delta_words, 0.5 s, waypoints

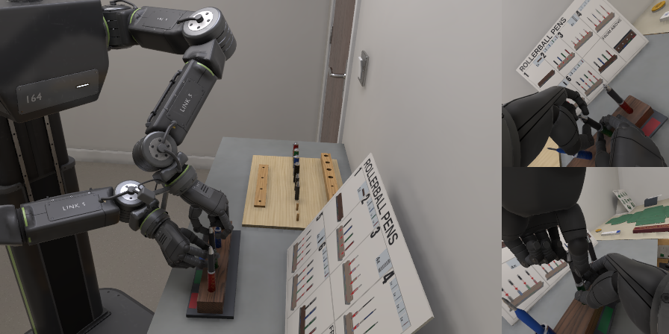R -67 544 653, 83 53 17, 20 0 -98, 8, tips 13 29 104, 21 49 105, 6 49 105, -8 36 47, -18 35 43. L -63 498 654, 8 100 1, -98 8 19, 6, tips 11 -26 91, 19 -51 92, 6 -38 58, -9 -35 52, -18 -34 47. Base. Camera 616, 1 46 89, 100 -2 0

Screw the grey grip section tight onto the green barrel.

R left 1 close 8t500517494i498493497m499490495r500500500l500500500 L right 0 close 6t503486494i498515493m500500499l500500500 B500500500
